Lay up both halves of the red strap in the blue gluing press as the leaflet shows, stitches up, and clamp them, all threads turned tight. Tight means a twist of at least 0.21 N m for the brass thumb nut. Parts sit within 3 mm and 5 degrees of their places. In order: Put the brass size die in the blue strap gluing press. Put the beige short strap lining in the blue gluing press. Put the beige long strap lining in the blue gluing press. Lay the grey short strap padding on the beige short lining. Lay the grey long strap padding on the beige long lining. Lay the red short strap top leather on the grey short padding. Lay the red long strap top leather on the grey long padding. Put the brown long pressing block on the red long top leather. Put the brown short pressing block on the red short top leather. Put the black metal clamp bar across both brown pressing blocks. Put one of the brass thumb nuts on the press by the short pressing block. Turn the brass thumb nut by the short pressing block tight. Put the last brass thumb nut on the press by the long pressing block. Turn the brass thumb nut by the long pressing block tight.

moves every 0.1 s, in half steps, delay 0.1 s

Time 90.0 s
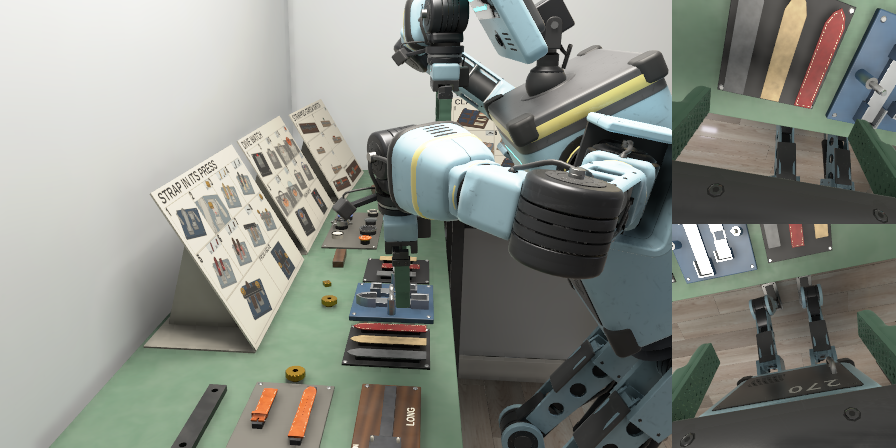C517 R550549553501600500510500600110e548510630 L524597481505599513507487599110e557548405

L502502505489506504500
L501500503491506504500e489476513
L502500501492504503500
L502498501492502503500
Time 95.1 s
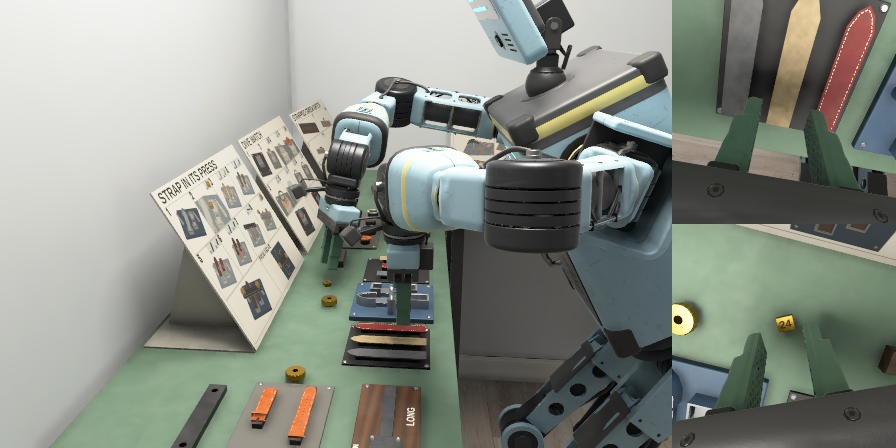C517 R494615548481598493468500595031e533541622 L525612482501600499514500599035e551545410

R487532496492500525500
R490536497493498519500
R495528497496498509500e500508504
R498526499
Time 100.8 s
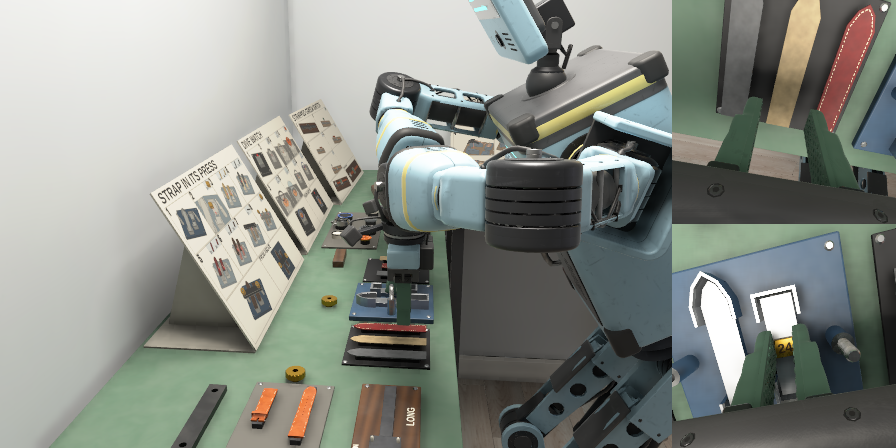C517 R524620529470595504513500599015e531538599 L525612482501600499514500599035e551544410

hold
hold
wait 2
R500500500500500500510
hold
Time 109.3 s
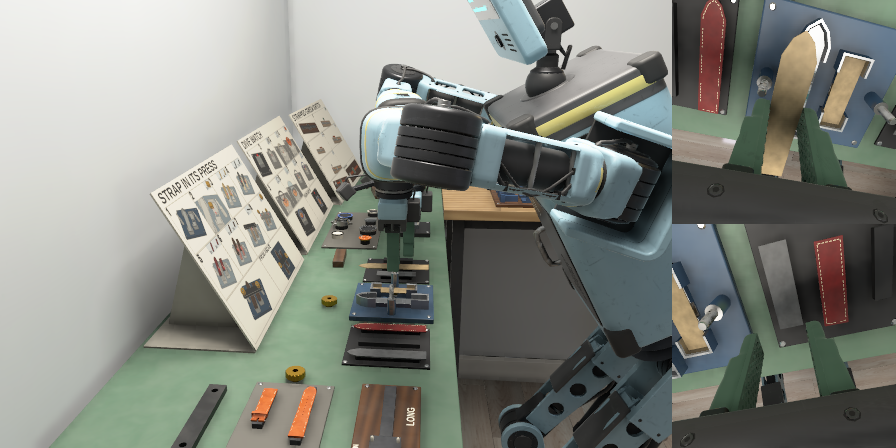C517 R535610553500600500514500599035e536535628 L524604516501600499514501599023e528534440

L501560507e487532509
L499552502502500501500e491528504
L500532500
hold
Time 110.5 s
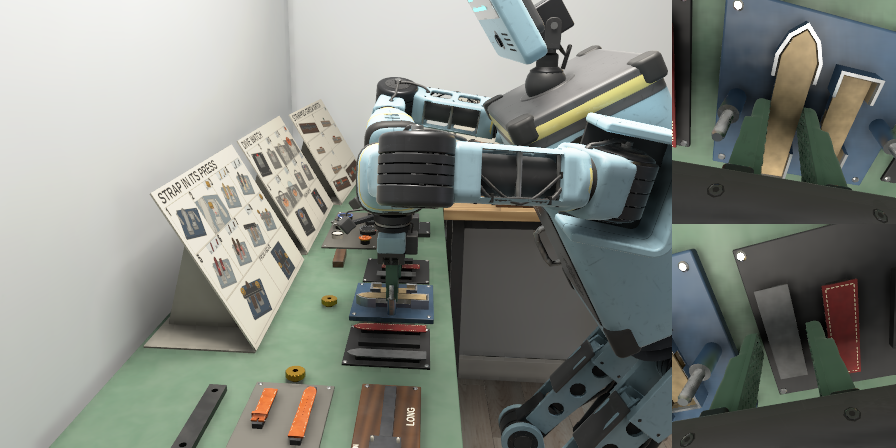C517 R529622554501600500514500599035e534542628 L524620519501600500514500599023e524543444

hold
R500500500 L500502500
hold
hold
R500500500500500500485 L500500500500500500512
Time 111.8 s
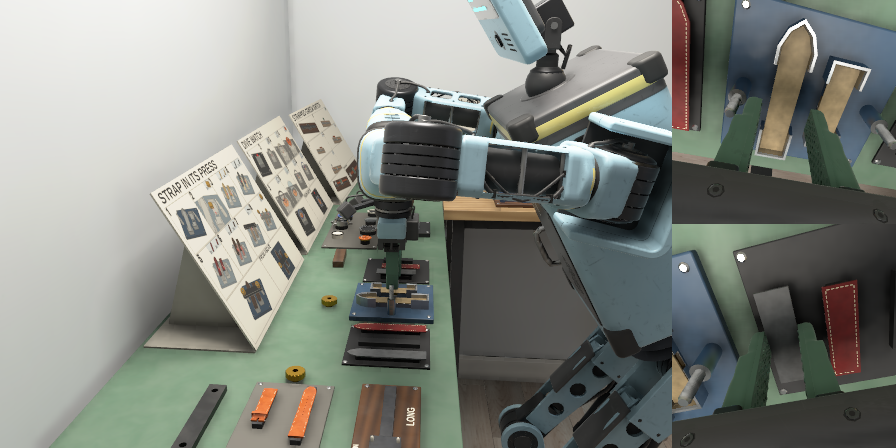C517 R529620554501600500514500599023e534542628 L524610518501600500514500599035e526540443

R499414484 L500462442e536482442
R496424460 L500496415
R488450429 L501516404
R487480411e483488413 L500526402
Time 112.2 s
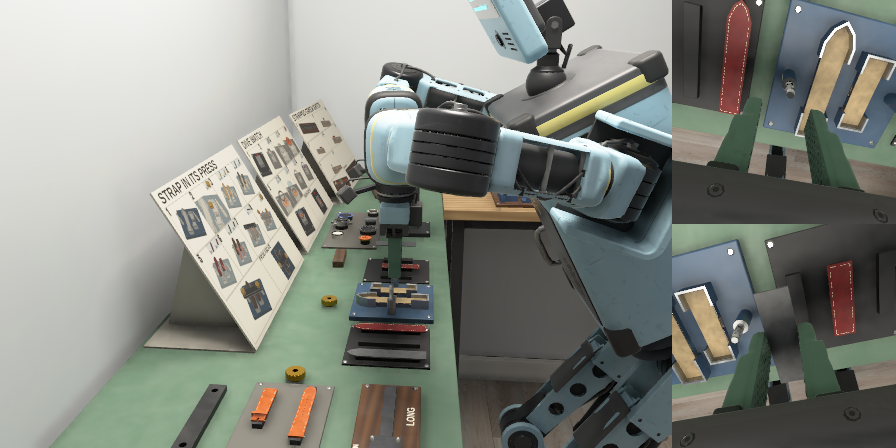C517 R528603548500600500514500599023e536533626 L524603505501600500514500599035e533535432

R487502406 L499526403
R490524426 L500524406
R495548457 L500524406e573528434
R496560485 L498524414497500501500e568524445
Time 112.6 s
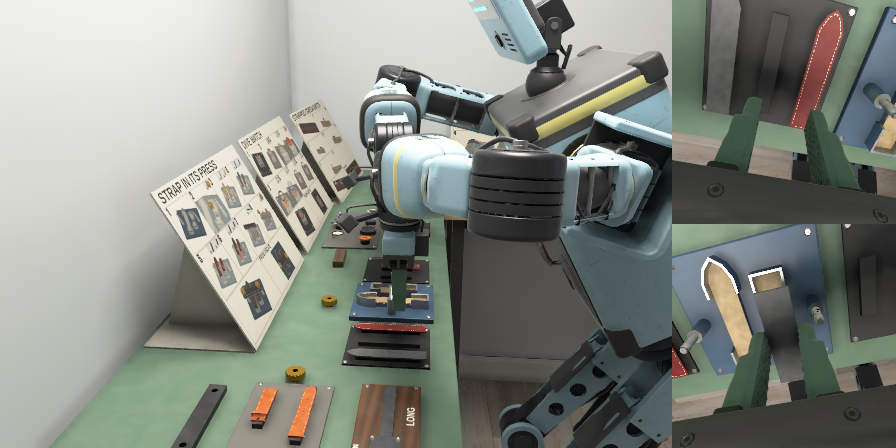C517 R525605530501600500513499599023e532534607 L524609484501600501514499599035e547542413

R499562497 L498518428e560524456
R500544500 L500512451e543516472
R500522500 L503508477e520508487
L500500496
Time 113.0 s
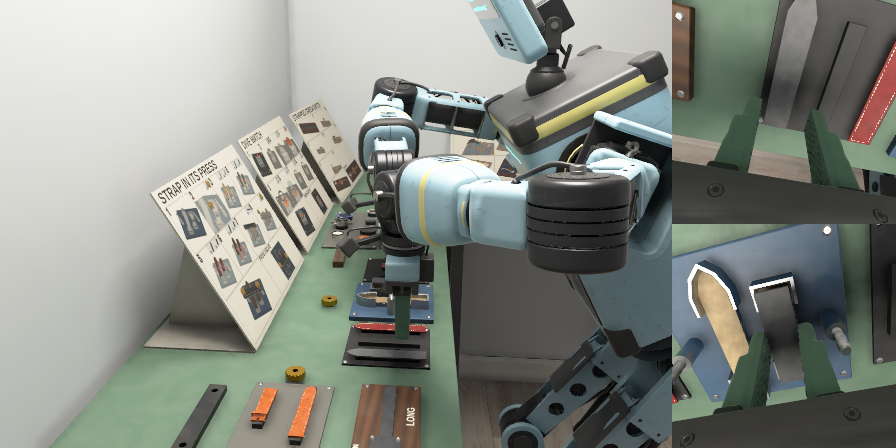C517 R525617529501600500514500599023e530540604 L524612470501600500514500599035e560547404

hold
hold
hold
R502504501 L482520504
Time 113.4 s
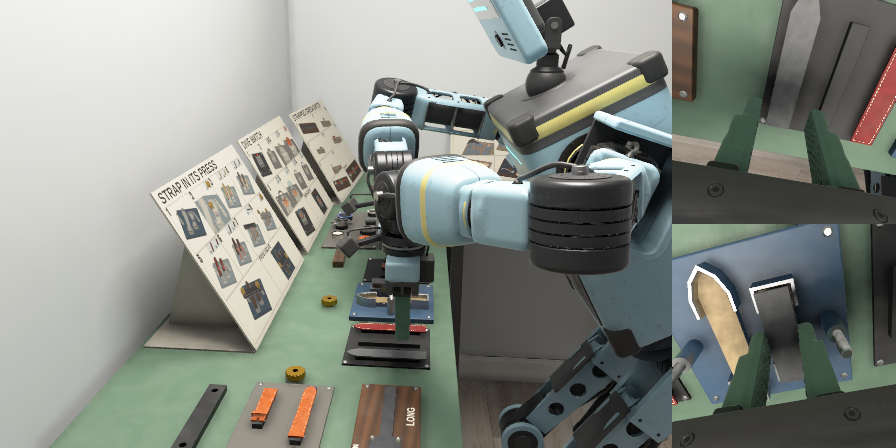C517 R525616529501600500514500599023e530540604 L524612470501600500514500599035e561547403

R502508501 L465540507
R500512500 L466550505
R500512500 L479544503
R501512498 L491526500
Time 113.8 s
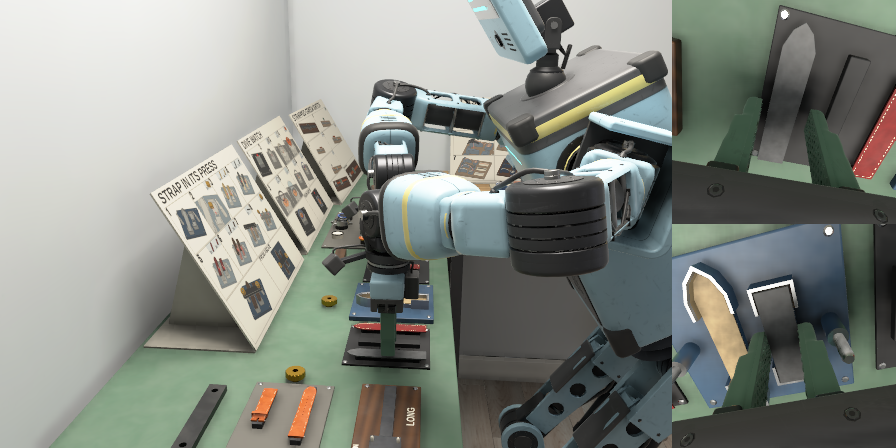C517 R525618529501600500514500599023e530541604 L518621471501600499514500599035e556549406

R500512500
hold
hold
hold
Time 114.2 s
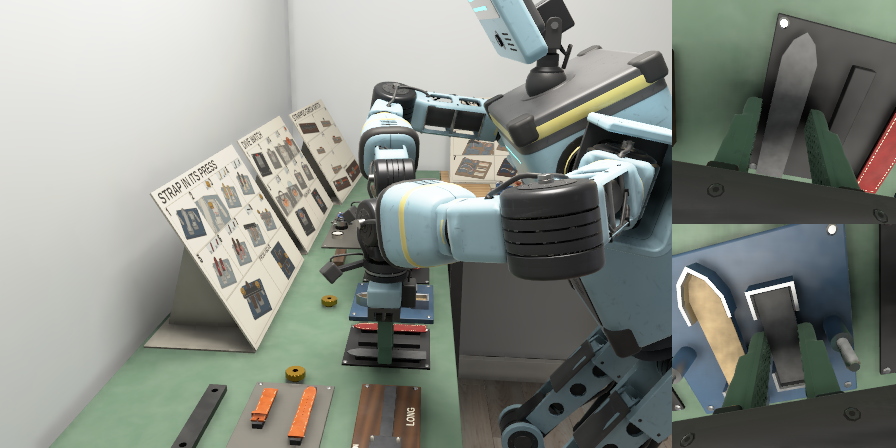C517 R525620529501600500513500599023e530543604 L517623471501600499514500599035e555550406

R500500500500500500512 L500500500500500500485
hold
hold
hold
R500484500 L503486508
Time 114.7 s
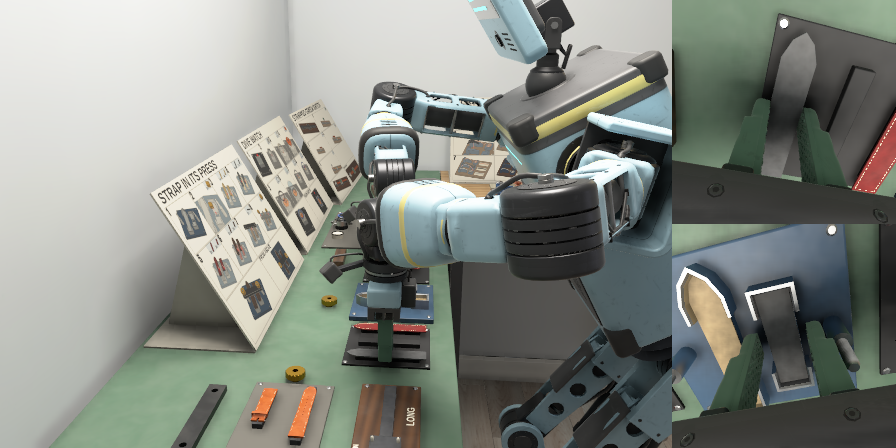C517 R525620529501600500513500599035e530543604 L517623471501600499514500599023e555550406

R500456500 L503460521
R501430503e503480504 L506446546e474470521
R504412506e513448511 L510450574e451464540
R509426527500502500500e516442530 L512458591e437464558
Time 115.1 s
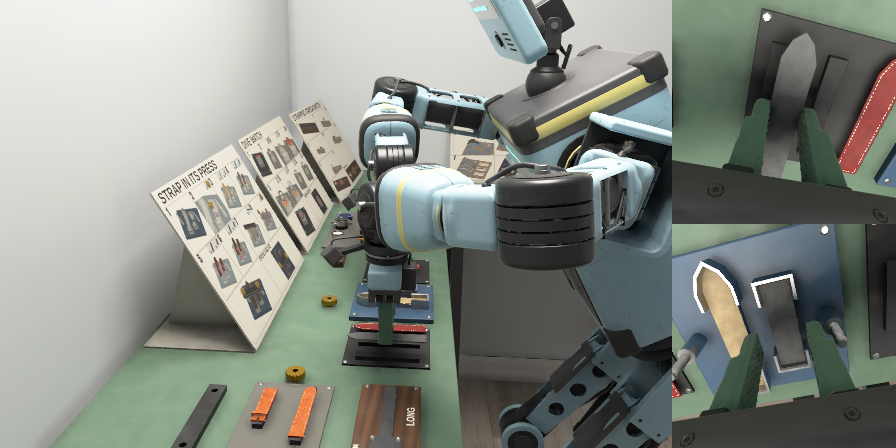C517 R526612529500600500513500599035e531539605 L518616476500600500514500599023e552547409

R522464558e515466559 L514462597e435464568
R533502581e514490579 L515464599e437468572
R533518590 L512462600e442466580
R535524591500502500500 L512472596503500499500e449474580
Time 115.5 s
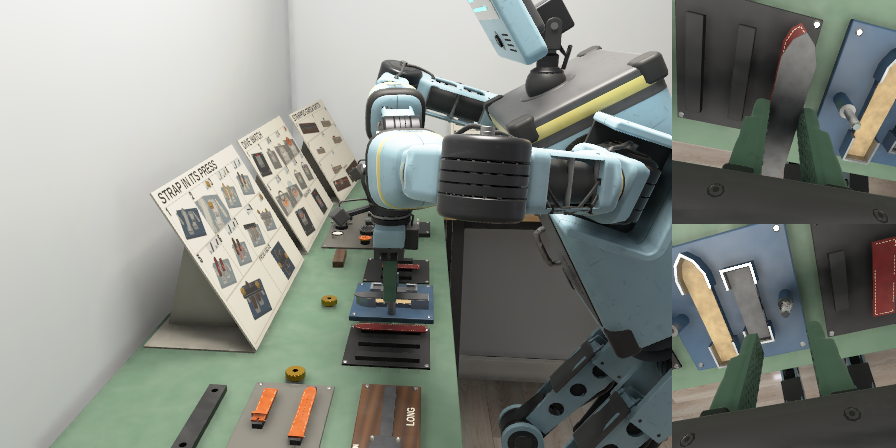C517 R530602540500600500514500599035e534531617 L521607497500600499514501599023e538539423

R534526589 L512486591e455478580
R530530578 L512510575e461498570
R524534559 L507542548e470516550
R516530535 L501562521
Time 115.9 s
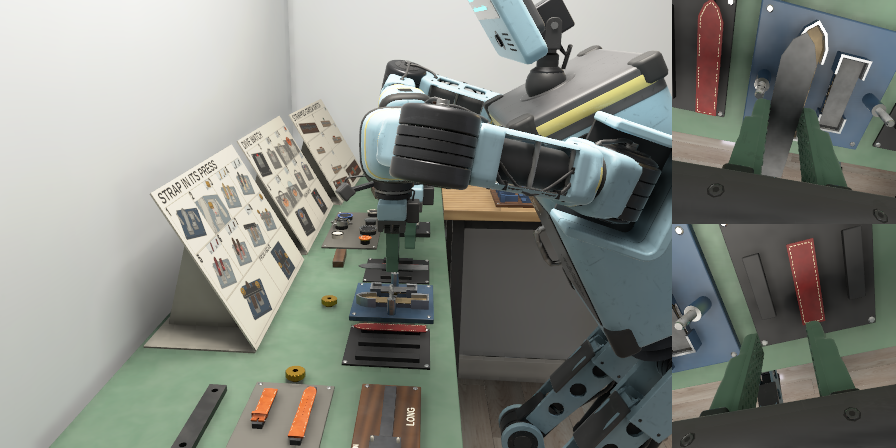C517 R537608559500600500515501599035e539533635 L524604516501600500514500599023e528535440

R505514512 L500562504
L501546498
R500500500 L500522500
hold
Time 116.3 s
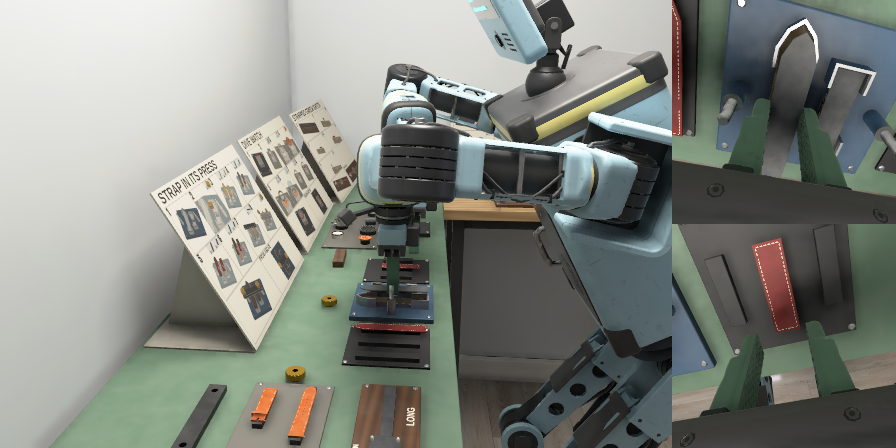C517 R539612564500600500515500599035e541535639 L524616519501600500514500599023e525541444

R500500500500502500500
hold
hold
R480520504 L498502499
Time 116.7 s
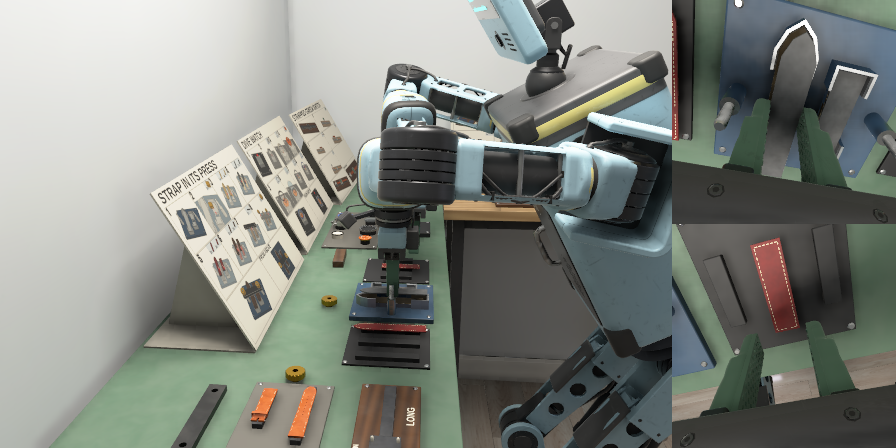C517 R539612564500600500516500599035e541535639 L524617519501600500514500599023e525541444

R463540506 L498506499
R465548507 L498512499
R478544504 L498512499
R490528502 L501512498
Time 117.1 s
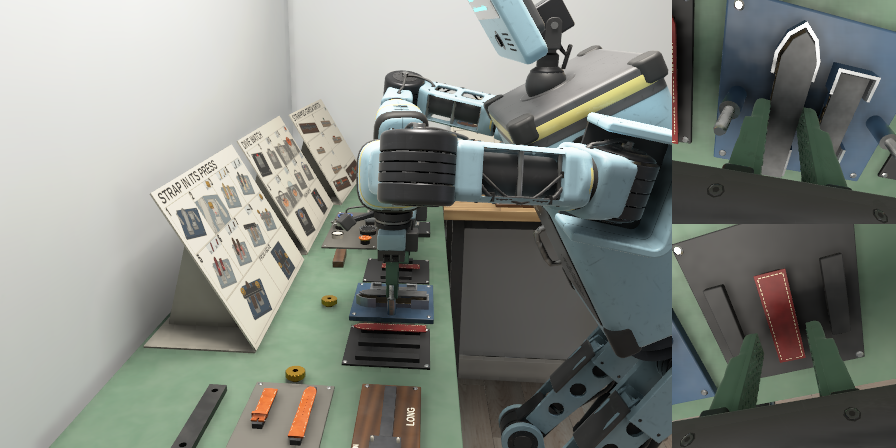C517 R533619565501600500516500599035e539540639 L524618519501600500514500599023e525542444

L501510498
L500506500
hold
hold
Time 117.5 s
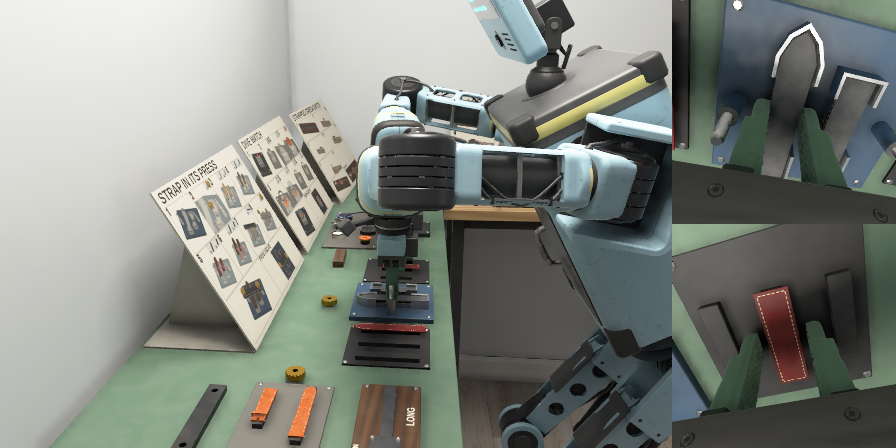C517 R532622565500600500516500599035e539542638 L524620519501600500514500599023e524544444

L500500500
R500500500500500500485 L500500500498500499512
hold
L500500500500500500500
hold
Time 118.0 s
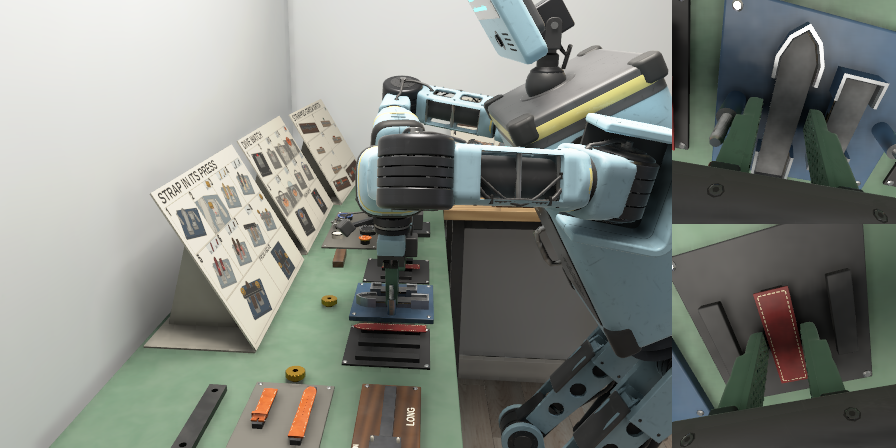C517 R532622565500600500516500599024e539542638 L524620519501600499514500599035e524544445

R500494500 L500496500
R500472500 L500470500
R498444495e503488504 L501440498e510462494
R496428476e502456483 L503420490e505472494
